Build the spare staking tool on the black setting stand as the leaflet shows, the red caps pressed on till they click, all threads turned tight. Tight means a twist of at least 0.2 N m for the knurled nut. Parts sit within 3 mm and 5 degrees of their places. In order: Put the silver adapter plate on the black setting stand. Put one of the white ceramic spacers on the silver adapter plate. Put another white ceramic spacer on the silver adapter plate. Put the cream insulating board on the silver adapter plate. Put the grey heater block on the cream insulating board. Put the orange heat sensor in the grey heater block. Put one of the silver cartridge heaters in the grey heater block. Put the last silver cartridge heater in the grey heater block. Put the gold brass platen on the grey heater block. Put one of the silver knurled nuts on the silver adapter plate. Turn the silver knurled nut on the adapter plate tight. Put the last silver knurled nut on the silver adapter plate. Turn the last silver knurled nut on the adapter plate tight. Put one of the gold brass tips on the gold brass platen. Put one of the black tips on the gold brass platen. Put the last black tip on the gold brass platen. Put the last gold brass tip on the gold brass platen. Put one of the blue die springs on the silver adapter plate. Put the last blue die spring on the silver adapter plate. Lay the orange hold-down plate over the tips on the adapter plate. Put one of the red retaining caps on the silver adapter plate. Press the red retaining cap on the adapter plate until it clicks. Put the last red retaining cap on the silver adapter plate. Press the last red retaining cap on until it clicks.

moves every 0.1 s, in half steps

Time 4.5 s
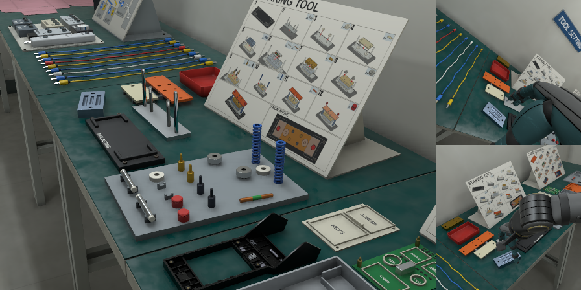C525 R372535548500600500600500509081t513490603i518589604m503590605e312482472

R502500498
B502497502
B507491508
B514482516
B521473524
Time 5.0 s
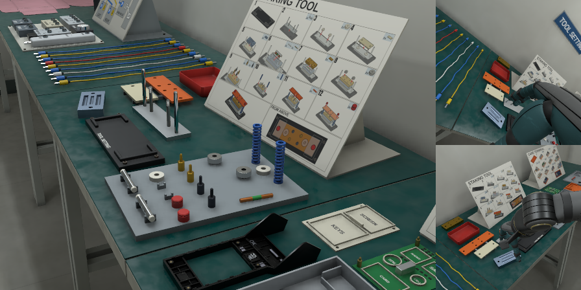C525 R374535546500600500599500513081t513490603i518589604m503590605e316482469

B527464530
R504498497 B532458536
B536453541
B539450545
B541447546
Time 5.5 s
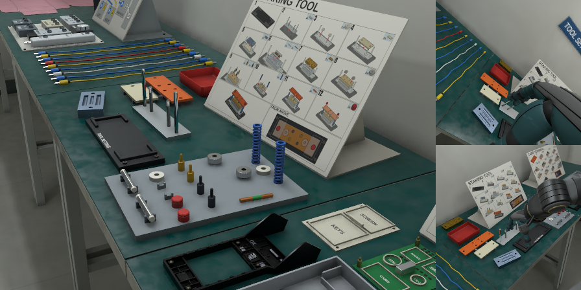C525 R384535534500600500596500527081t513490603i518589604m503590605e336482451

B542447546
B541449545
B538452542
B533456538
B528463533
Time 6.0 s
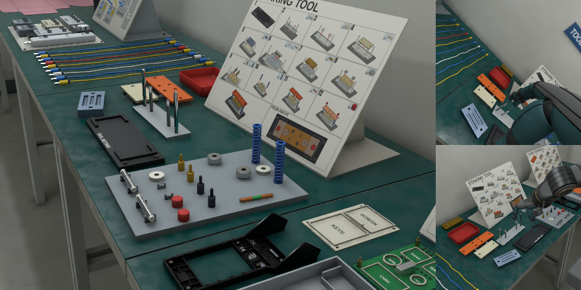C525 R396535524500600500591500542081t513490603i518589604m503590605e362482434

B523470526
B516479518
B509488511
hold
R498500502
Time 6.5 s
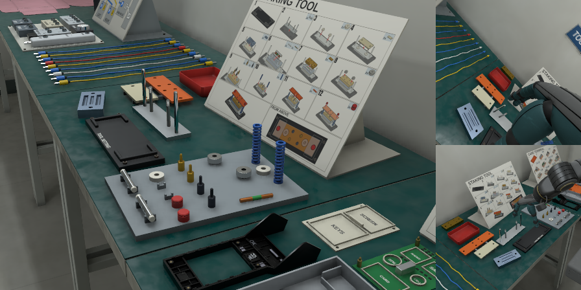C525 R400535521500600500589500546081t513490603i518589604m503590605e373482429

hold
hold
hold
E503507
E512526
E523549
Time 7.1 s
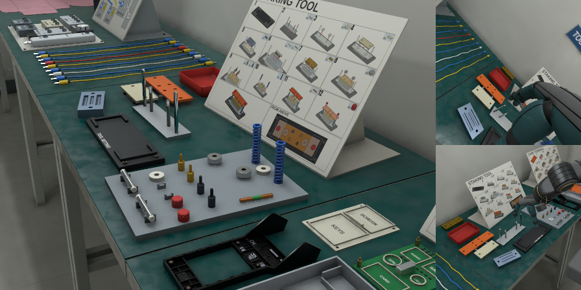C525 R400535521500600500589500546081t513490603i518589604m503590605e373482429

E528561
E524550
hold
hold
hold
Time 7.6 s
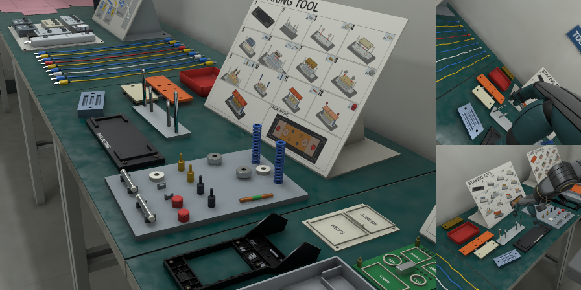C525 R400535521500600500589500546081t513490603i518589604m503590605e373482429

hold
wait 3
R502502499
R506510500495500496500
R512526501488498492500
R520544504481498488500
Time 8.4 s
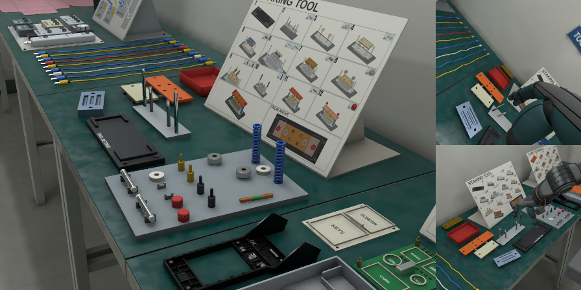C525 R401537521503600496589499546081t513490603i518589604m503590605e373482430

R527564506473496486500
R534580506465494484500
R538596505461492485500e539514576
R541606503458488486500e558520579
R541612501461484491500e580530575
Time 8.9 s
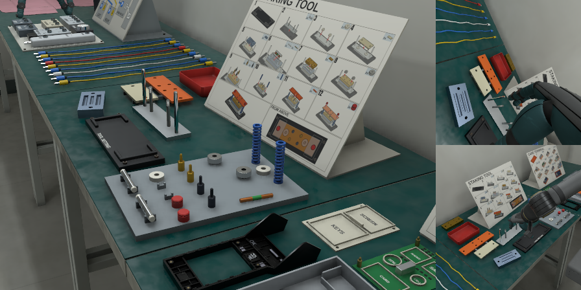C525 R407553522514595473587501550081t513490603i518589604m503590605e378484444

R539610501465482498500e598538565
R538598505476482505500e615548550
R537580510488482511500e629558529
R541554518502484515500e639566502
R551526519515490519500e643576474
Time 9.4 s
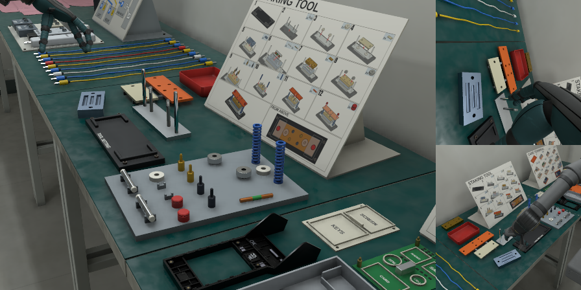C525 R415573523516590459579513560081t513490603i518589604m503590605e403494454

R570506510521496521500e640584448
R591494493526500520500e630592425
R609484477526504518500e614596408
R619474461530510513500e594598396
R622464452531514509500e573594392
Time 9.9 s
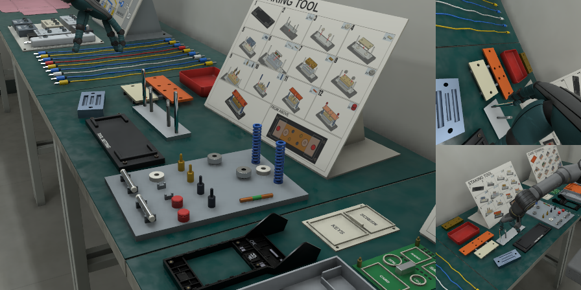C525 R433572523503597475577513562081t513490603i518589604m503590605e429513439

R623458442530518504500e551588394
R616454437529520502500e534580404
R602458436525520499500e520568416
R584464439521518498500e510556430
R564472450515514498500e504540449
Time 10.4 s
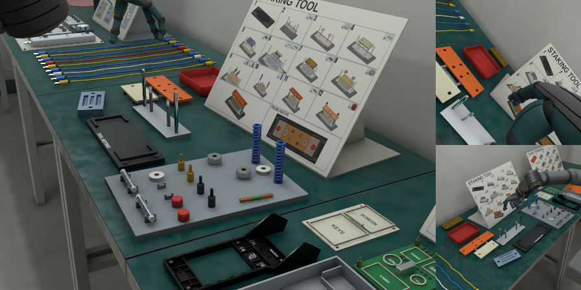C525 R458563510499600497586502552081t513490603i518589604m503590605e437530420

R541482466509510498500e501526467
R521490483
hold
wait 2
R502496501
R506496502
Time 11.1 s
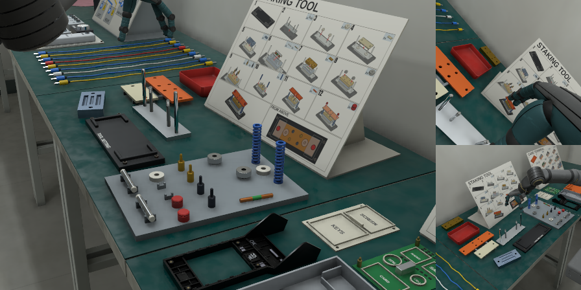C525 R462561507500600500587500549081t513490603i518589604m503590605e437533416

R511516505
R514548508501500498500t500502501i500498501m500497500
R518580509t500508501i500492501m500492500e507536498
R520602510t500506501i500493501m500499500e508546500
R518614509t500513503i500492502m500495500e508548502
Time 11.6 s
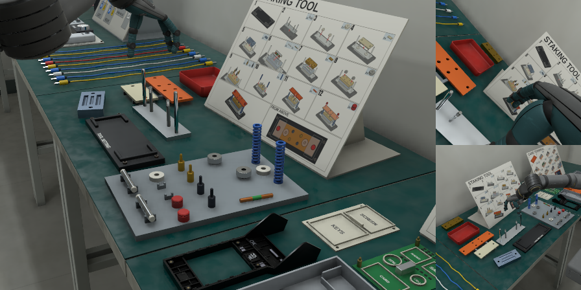C525 R464569508500600500587500549077t513494604i518584606m503585605e438537416

R514618508t500502500i500499500m500498500e506548502
R509616505t500503500i500497500m500495500e504552499
R506612502t500499499i500499499m500495500
R502596501t500501499i500498499m500495500
R500574500t500511501i500494501m500496500
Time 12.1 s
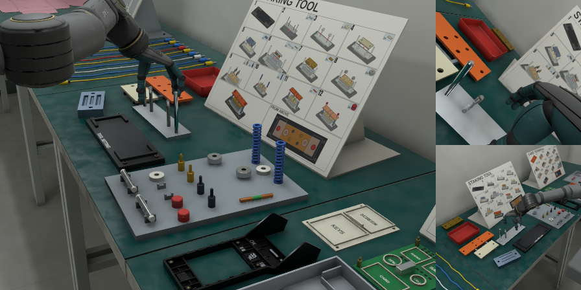C525 R467596510501600500587500549066t513500605i518578606m503579605e439547416

R501544498t501529498i499482500m500490500
R501520498t500502500i500498500m500498500
Rt500491499i500505499m500502500
hold
hold
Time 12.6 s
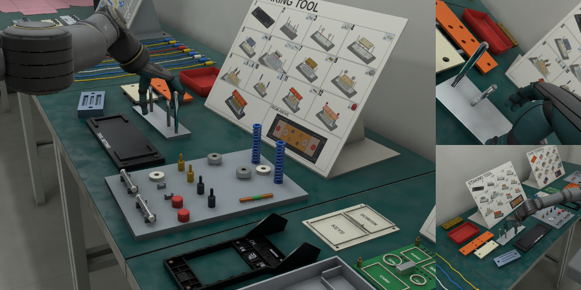C525 R467601510501600500587500549059t513504605i517576606m503577605e439549416

Ri500502500
hold
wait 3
R501510498502502501500
R501524498501502502500
R501532498
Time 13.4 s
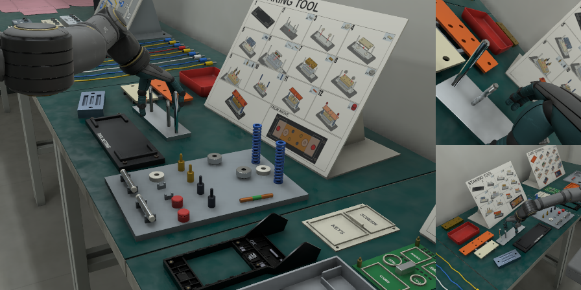C525 R467603510500600500588500548064t513501605i518578606m503578605e439550416

R500530500
R500520500
hold
hold
Rt500502500i500498500m500497500
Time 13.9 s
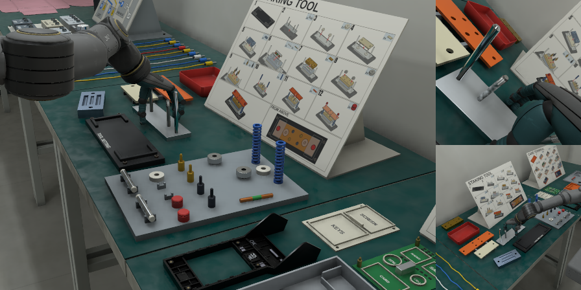C525 R467607510500600500588500548064t513501605i518578606m503578605e439551417

Rt500504500i500496500m500495500
hold
Rt500504500i500496500m500495500
Rt500504500i500496500m500495500
Rt500504500i500496500m500495500
Rt500499500i500501500m500501500
Rt500512499i500493499m500496499
Rt501526496i500484498m500491498
Rt502536491i500477496m500487497
Rt502535492
Rt503536490i499475495m500484497
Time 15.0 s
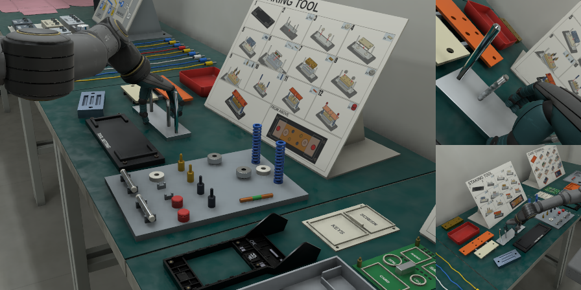C525 R467607510500600500588500548050t513508605i518571605m503571605e439551417

hold
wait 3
R497482495e499500496
R493466488
R480454467
R466452444501502498500
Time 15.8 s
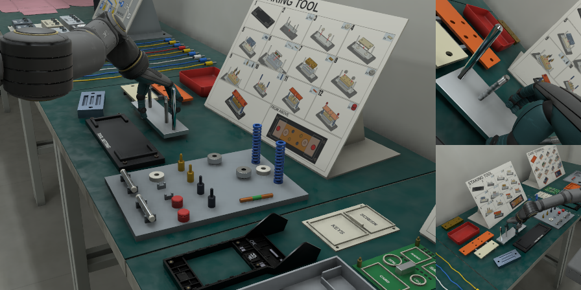C525 R466603508500600500588500548050t513508604i517570605m503571605e438550414

R452460422e478480425
R444470411500504500500e470488415
R442478406e462494408
R443486409
R453498426498502499500
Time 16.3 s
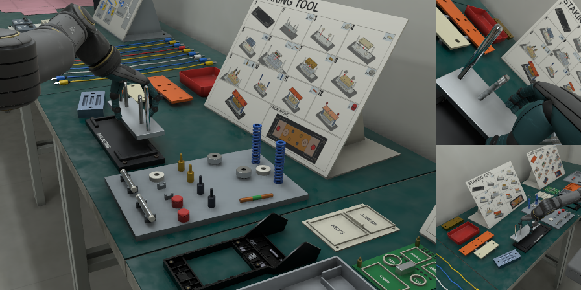C525 R455598490500600501589499547050t514508604i517570605m503570605e432547397

R467510449
R481512472
hold
hold
Rt501536490m501486497
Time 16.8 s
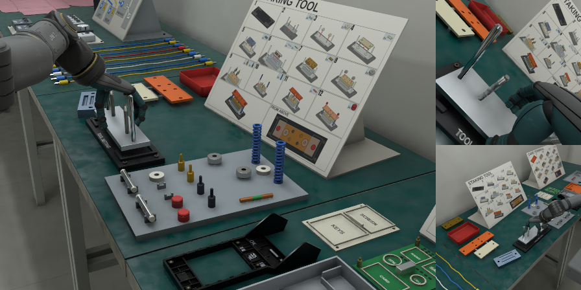C525 R450600484501600500589499546050t514508604i517570605m503570605e428547390

hold
hold
R502500501
R502504501498500501500
R502508501
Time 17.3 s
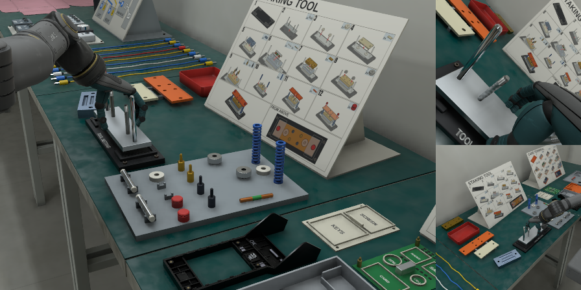C525 R451600484500600500589500546050t513508604i517570605m503571605e428547391

R502510501
R502510501498498499500
R500510500
R500510500
R501508498
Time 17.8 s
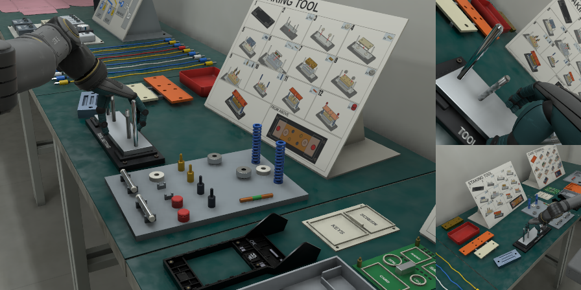C525 R451602484500600498588500547050t513508604i517570605m503571605e429547391

R500496500
R500496500
hold
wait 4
R501496498500502500500
hold
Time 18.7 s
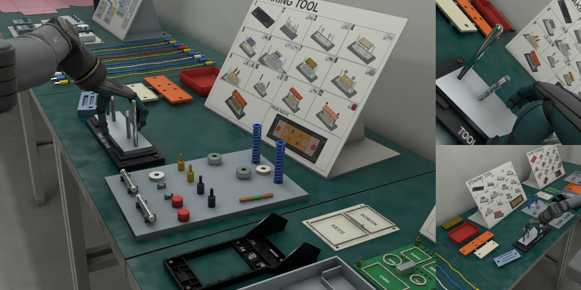C525 R451602484500600498589501546050t513508604i517570605m504571605e429547391

hold
R502494499500502500500
R502496501
R501496502
R497496503
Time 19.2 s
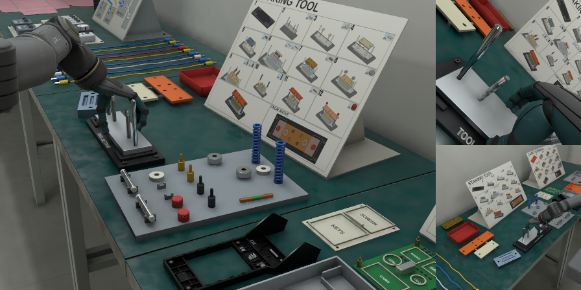C525 R451602484500600498589501545050t513508604i517570605m504571605e429547392

R496496501
R497496497
hold
R503498497
R502498501
